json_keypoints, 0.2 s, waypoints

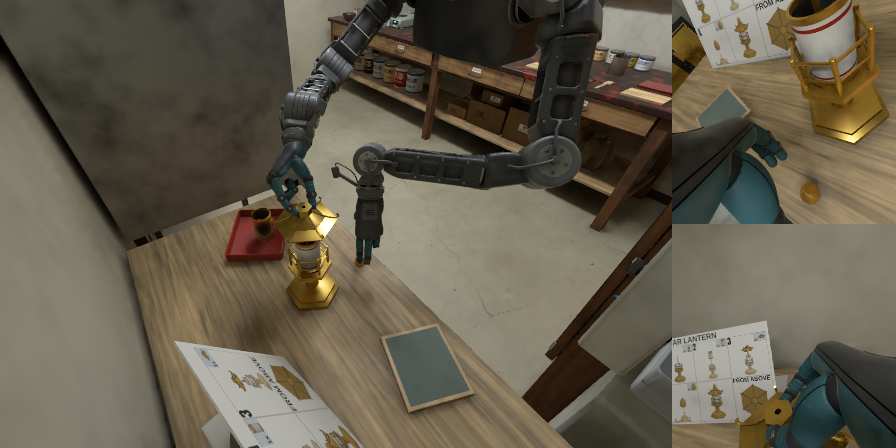R 626 172 273, -3 73 -68, 100 3 -1, 13, tips 16 27 124, 15 66 126, 7 45 62, -10 43 56. L 471 176 86, -15 -21 -97, -54 -80 26, 84, tips 15 3 125, 23 -96 125, 6 -96 126, -10 -40 66. Camera 847 652 690, -40 -63 -66, -84 55 -2
{"right": {"points": [629.6, 83.9, 354.7, 609.8, 171.1, 273.0, 642.8, 172.2, 272.8], "thumb": [15.9, 27.5, 124.3], "index": [14.8, 65.9, 125.5], "middle": [6.7, 44.9, 62.5], "ring": [-10.0, 43.4, 55.9]}, "left": {"points": [488.4, 200.8, 202.2, 443.0, 133.8, 99.5, 498.7, 217.2, 72.9], "thumb": [15.0, 2.8, 124.7], "index": [23.3, -95.9, 125.4], "middle": [6.3, -96.0, 125.6], "ring": [-9.8, -40.4, 66.1]}}

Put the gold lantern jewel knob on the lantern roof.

{"right": {"points": [629.6, 83.9, 344.7, 616.3, 171.3, 263.0, 636.3, 172.0, 262.9], "thumb": [18.7, 48.4, 117.4], "index": [18.2, 46.3, 119.0], "middle": [6.6, 44.9, 62.4], "ring": [-10.0, 43.0, 55.9]}, "left": {"points": [488.2, 200.4, 187.4, 448.6, 142.3, 81.7, 493.2, 208.7, 60.8], "thumb": [15.0, -7.1, 124.7], "index": [23.3, -83.9, 125.4], "middle": [6.3, -85.0, 125.6], "ring": [-9.8, -40.9, 65.0]}}
